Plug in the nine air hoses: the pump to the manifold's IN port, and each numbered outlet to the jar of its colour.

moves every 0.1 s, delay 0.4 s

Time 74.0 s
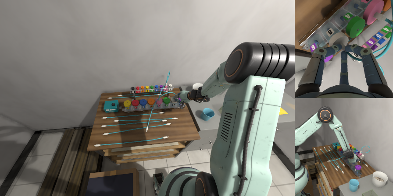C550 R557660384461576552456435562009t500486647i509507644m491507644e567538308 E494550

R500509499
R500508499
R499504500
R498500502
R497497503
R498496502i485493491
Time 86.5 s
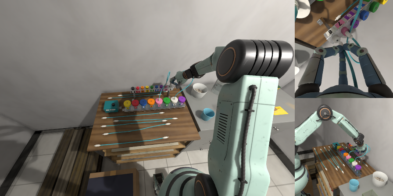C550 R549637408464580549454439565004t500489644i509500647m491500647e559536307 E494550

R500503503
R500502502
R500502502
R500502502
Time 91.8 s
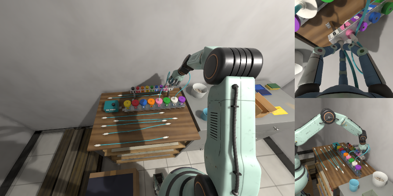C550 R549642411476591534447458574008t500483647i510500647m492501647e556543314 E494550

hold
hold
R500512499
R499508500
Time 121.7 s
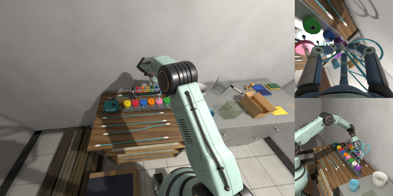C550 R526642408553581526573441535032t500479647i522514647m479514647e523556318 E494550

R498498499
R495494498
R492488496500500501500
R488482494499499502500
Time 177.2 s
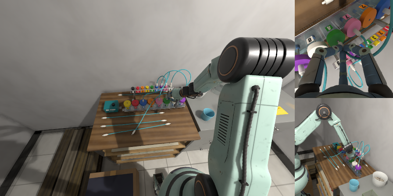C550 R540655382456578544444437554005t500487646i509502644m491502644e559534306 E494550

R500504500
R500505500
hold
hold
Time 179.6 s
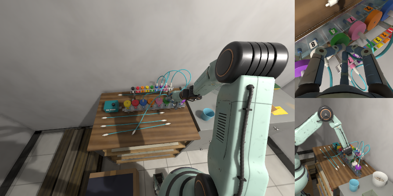C550 R541660381455577545444436553011t500486647i509509644m491509644e560537309 E494550

R498499501
R498497502
R498496501i486494492m514494492
R499497500i486497493m514497493
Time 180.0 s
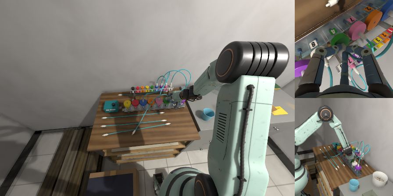C550 R541659381455577545444437554010t500486647i509508644m491508645e560537308 E494550

R500498500m514499493
Ri486498493m514500494
hold
Rt500494500i505505502m494506502
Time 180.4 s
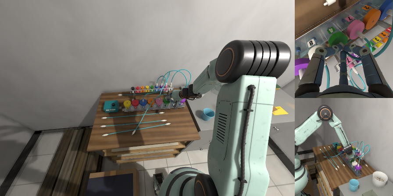C550 R540658382456578544444437554006t500486647i509503644m491503644e559536307 E494550

Rt500492500i512510503m488510503
Ri513511503m487511503
Ri508506501m492505501
Ri501500500m499500500
hold
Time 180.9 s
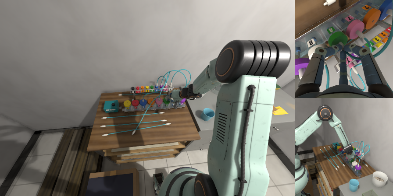C550 R540658382456578544444437554011t500483647i511505645m489505645e559536307 E494550

R501500499i498498500
R504495496m501499500
R508490491
R513484485499500500500
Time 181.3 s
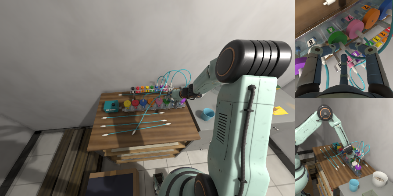C550 R540658382456578544444437554029t500479647i520512647m480512647e559536307 E494550

R515478481498501501500
R510476478495503501500
R501478475491505501500
R488485474486508503500
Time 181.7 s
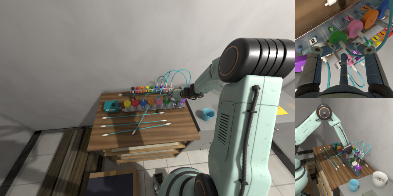C550 R543655379456578544444437554027t500479647i519511647m481511647e561532303 E494550

R478492473482510504500
R471498473480511504500
R467502474480511504500
R465505475479511504500
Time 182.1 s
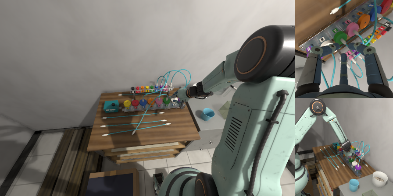C550 R545645369457581539449442564027t500479647i519511647m481511647e559523292 E494550

R465505476478511503500
R464506478478511501500
R463507478478512499500
R461509479478512497500
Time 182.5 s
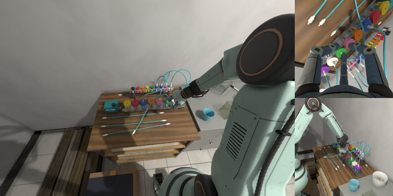C550 R530645355457588519467465587027t500479647i519511647m481511647e553521289 E494550

R460510480478512496500
R459513481478512494500
R458516482478513491500
R455519484477514488500
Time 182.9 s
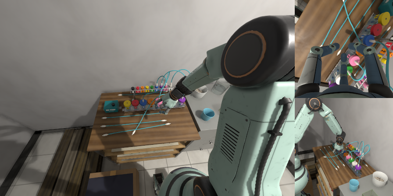C550 R516647346459591499481492598027t500479647i519511647m481511647e545523292 E494550

R456521487478513487500
R460523494477513488500
R465524501476513490500
R475524505476511495500
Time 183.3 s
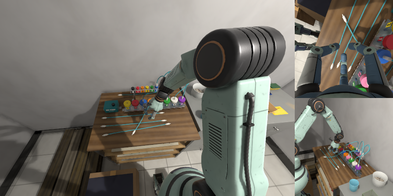C550 R498654337468592475501526597027t500479647i518511647m481511647e533531300 E494550

R485524507478508500500
R493523504484506503500
R497520500491504503500
R499511498
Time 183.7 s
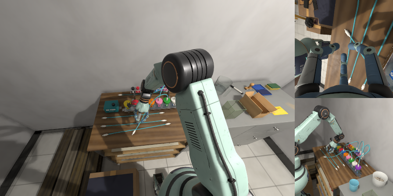C550 R480665334476581446527559576027t500479647i519511647m481511647e521551314 E494550

R500503499499500501500
hold
hold
R500500500
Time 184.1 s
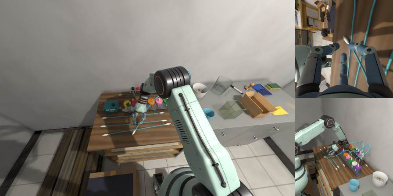C550 R478672334471570435529572564027t500479647i519511647m481511647e520565321 E494550

R500501499501501500500t500504500i497498500m504498500
R498507494501504500500t500511496i487492494m514492494
R497513488500506500500t500503500i497498500m503498500
R496519484500507500500t500512494i484491491m516491491
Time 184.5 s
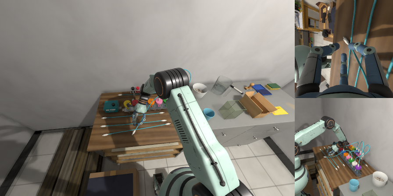C550 R478673334471569434528572563027t500479647i518511647m481511647e520565321 E494550

R496523484500507500500t500497502i504503503m495503503
R496521488500505500500m494503503
R497517492501503500500i508505504m492505504
R499512495t500497501
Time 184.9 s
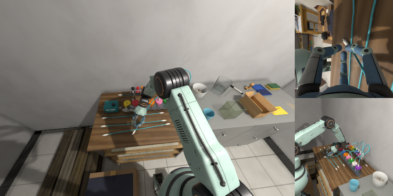C550 R476679329465570438534572561002t500489643i507504642m493504642e520565321 E494550

R500508498
Ri502505502
Ri503507503
Ri503509503m499503501
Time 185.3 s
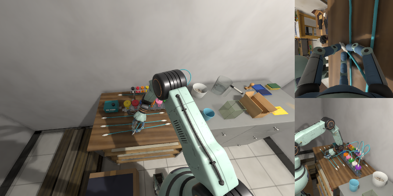C550 R475685326462570440536571560016t500483647i513505645m485508647e519567322 E494550

Ri503510504
Ri504511504m499504501
Rt500494500i509515504m493507501
Rt500486500i519522503m484513501
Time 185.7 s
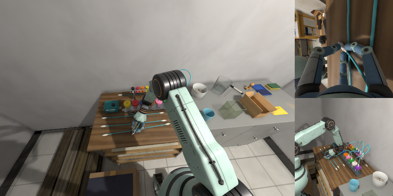C550 R475686326462570440536571560016t500482647i514503644m486507646e519568322 E494550

Ri522524503m481514501
Ri523525504m481515502
Ri524525505m483514502
Ri524525505m485514503
Ri525526505m487514503
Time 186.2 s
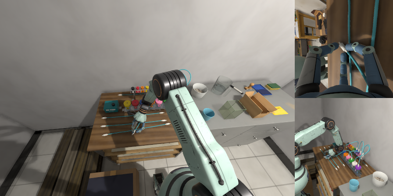C550 R475685326462570439536571560031t500471647i517507642m480510644e519568322 E494550

R499505502i526527505m488515503
R498505502i527528505m489515504
R498504502i527529504
R499504502i528530504m490515504
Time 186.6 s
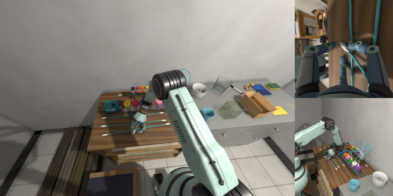C550 R475685326462570439536571560041t500468647i521510643m472513644e519567322 E494550

R499504502i528529503m492514503
R499504502i527529503m492513503
R499502502i527529502m493513503
R499500502i526528502m494512503
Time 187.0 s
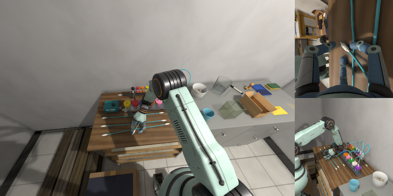C550 R475684326462570439536571560047t500468647i525513644m470516646e519567322 E494550

R498500502m496509502
R498501502m498507501
R499502502i519522500m500504500
Ri517520500m501502500
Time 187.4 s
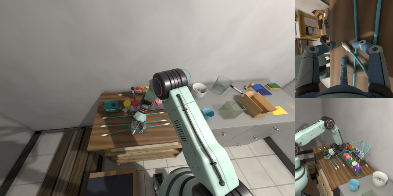C550 R475682326462570439536571560055t500468647i531519647m467521648e519565322 E494550

Ri515518500m502500500
Ri514517500m504499499
Rt500506500i503505501m507493499
Rt500512500i490494500m513488498
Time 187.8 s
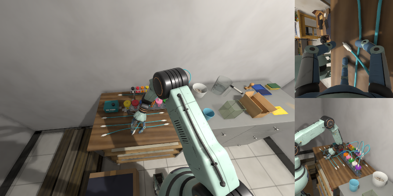C550 R475682326462570440536571560059t500468647i534522648m467524649e519564321 E494550

R499503502499500499500t500512500i488492499m512488499
Rt500505500i487492499m511491499
Rt500504500i487493498m505495499
Rt500502500i493496499m504497499
Ri498498499
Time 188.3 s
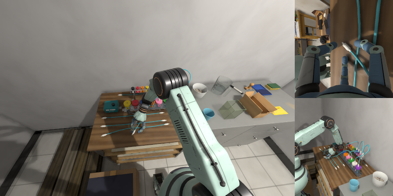C550 R475682326462570440536571560042t500477647i530518648m476516648e519565321 E494550

R500500500t500506497i493495496m509495496
Rt500501500i498499500m501500500
Rt500499501m498501501
Rm496502502
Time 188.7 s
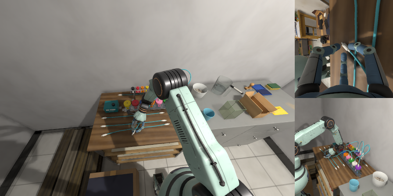C550 R475683326463570439537571560022t500482647i517510647m484509647e519565321 E494550

hold
hold
R499504500503500498500t500498500i501501500m498501500
R499507499506500496500
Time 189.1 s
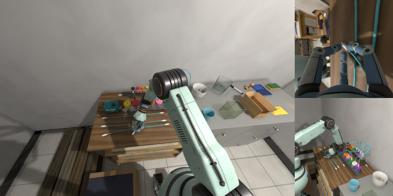C550 R475682326463570439537571560018t500483647i515509646m486508646e519565321 E494550

R499508499508500495500m499501500
R499508500507500496500i501500500
R500506500504500498500
hold
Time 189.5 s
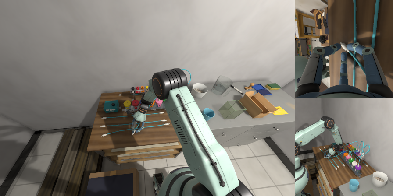C550 R475685326465575443539566564022t500481647i516509646m484509647e518564320 E494550

R499503499i501505502
Ri502506502m500505502
Rt500506500i488497499m501503501
Ri478490487m507499501
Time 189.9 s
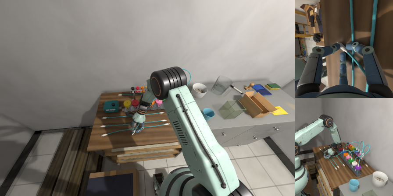C550 R475686326467579448541562567020t500481647i515506645m484506646e517562319 E494550

Rm524490485
Ri484493487m523491485
Rt500502499i479492482
Rt500505498i476493481m520495487
Rt500508496i477494481
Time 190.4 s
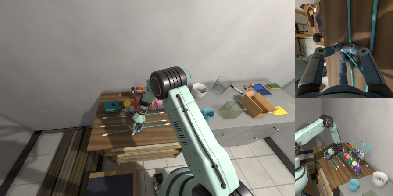C550 R475686326468579448541562567007t500485647i505500641m487503645e517562319 E494550

Rt500510495
Rt500512494
Rt500513493
hold
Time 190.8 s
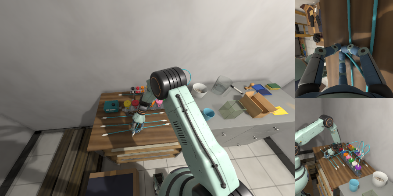C550 R475686326467579447541562567007t500484647i505498640m488501644e517562319 E494550

hold
hold
Rt500491501i517514507m493509503
Rt500489501i520517508m491510504
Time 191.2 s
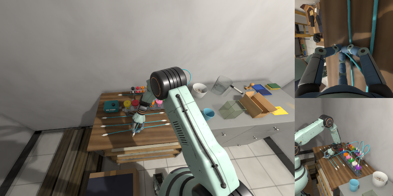C550 R475686326467578447541562567005t500487646i504499640m487502644e517562319 E494550

Rt500488502i522518508m491511504
Rt500496501i519515506m491511504
Rt500501500i516514505m492511504
Rm492511503
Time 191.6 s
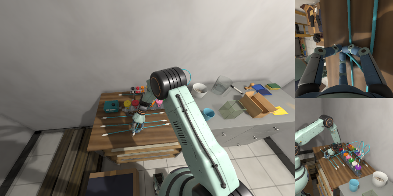C550 R475686326467578447541562567015t500481646i511505643m486505644e517562319 E494550

R500501502t500502499i514513504
R502496504t500501500i514513505m493511504
R503488506501500499500t500501500i511513504
R505478508502501498500
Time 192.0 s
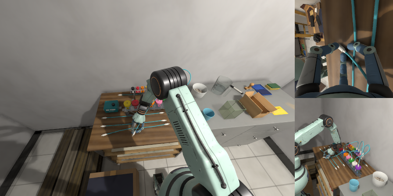C550 R475685326467579448541562567026t500477647i518509645m483508645e517562319 E494550

R507472510502501497500i496499500m502497499
R509472512502500498500i490491498m505493498
R508479513498500501500i489490497m505493498
R506490511493500505500i493493497
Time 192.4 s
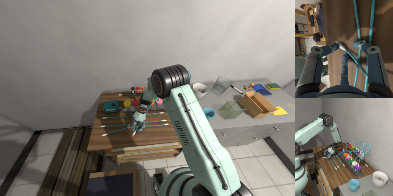C550 R477678329468580450543559568044t500479647i530522650m476519649e519557317 E494550

R503500507491500506500i496496498
R500506501492499505500
R499506498495499503500i499499500
R499503498
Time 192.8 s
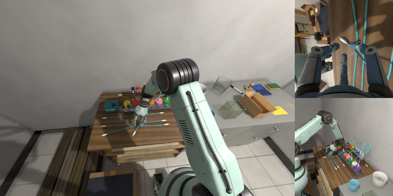C550 R480671334466577446541564565029t500479647i520512647m481512647e523554316 E494550

hold
hold
hold
hold
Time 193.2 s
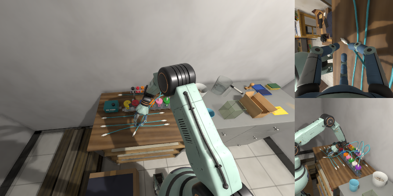C550 R480672333464572441538570561027t500479647i518511647m481511647e523559320 E494550

R497507494499498500500t500501500i499499500m502498499
R495514487499496501500t500511495i486492493m515491492
R493520484498495501500t500503500i497498500m503498500
R493523484498495500500t500513494i484491491m516491491
R495521488499497500500t500496502i504502503m496502503
R497517493t500496502i505503503m495503503
